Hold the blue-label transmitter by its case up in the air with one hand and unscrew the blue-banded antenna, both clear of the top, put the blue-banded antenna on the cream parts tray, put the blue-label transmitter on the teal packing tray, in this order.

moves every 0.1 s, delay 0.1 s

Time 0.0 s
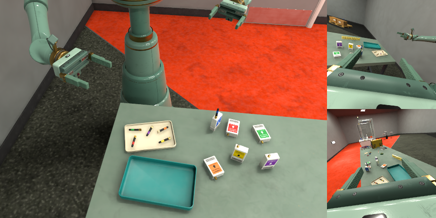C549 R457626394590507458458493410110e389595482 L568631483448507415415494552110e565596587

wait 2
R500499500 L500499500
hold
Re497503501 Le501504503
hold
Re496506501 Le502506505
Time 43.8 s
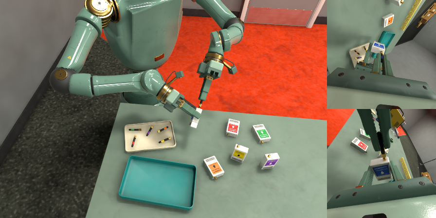C549 R537671388581538456503422438044e421643405 L539658397469559426520428434006e586649499

L500499500517466542500e485517498
L500500500517466542500
L500500500517466542500
L500499501513474533500
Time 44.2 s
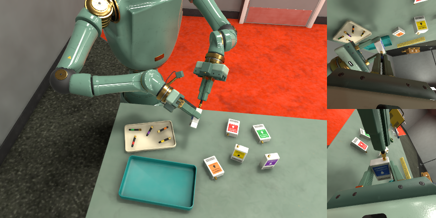C549 R537671388581538456503422438044e421643405 L540657397469559426582477447006e579656499

L500498503506487516500
L500498503
hold
hold
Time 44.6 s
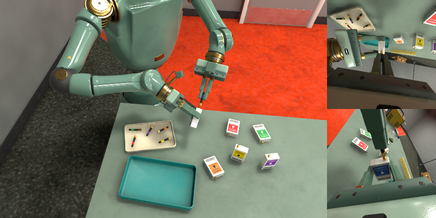C549 R537671388581538456503422438044e421643405 L540657398469559425593500462006e575660499

hold
L502494507
R499499499501500499500 L505490513499502497500
R496499495503501498500 L504491510493514483500
R492499490507502496500 L502496505487527467500
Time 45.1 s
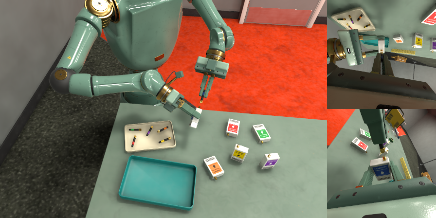C549 R537671388581538456503422437044e420643405 L541655400469559425592498461006e577660500

R488499482511503494500 L500498502484532460500
R485498475514503492500 L500498502483533458500
R484497471515504491500 L500497502483534458500
R484497469515504491500 L500498502483534457500
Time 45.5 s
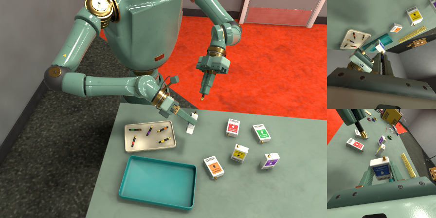C549 R532671380582538458494432427044e415640406 L541654401469559425554446435006e585652501

R485498467515504491500 L501498502483534458500
R486498467515504491500 L500498502483534458500
R488499467515504491500 L500497502483534458500
R489500467515504491500 L501498503483533458500
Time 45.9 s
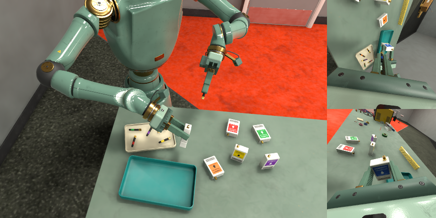C549 R526670366585536461481452414044e411636407 L542653402469560426477420445006e592643503

R489501467515504491500 L501498503482533458500
R489502469515504492500 L498499501483532460500
R490504471515504492500e513479492 L487505495489522473500
R491506472515505492500 L475511488494512486500
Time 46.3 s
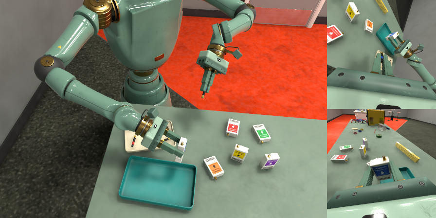C549 R522671353587533464471476407044e413629404 L542653403470559425417445490006e596634504

R492510477513504493500 L463517482495508491500
R493511481510503494500 L458521479495508491500
R495510486506502497500 L456523479494509490500
R496508491 L456524479493509489500e466507475
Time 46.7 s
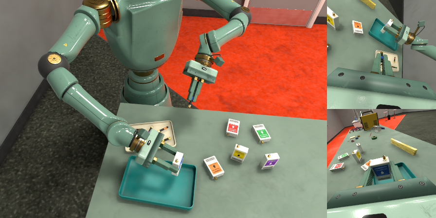C549 R518675342589530465464497407044e419626402 L528660395468559425408461508006e587635495

R498504496500500500500 L456526480493510488500
L458527481493510488500
L460528482493510488500
L461529483492510488500
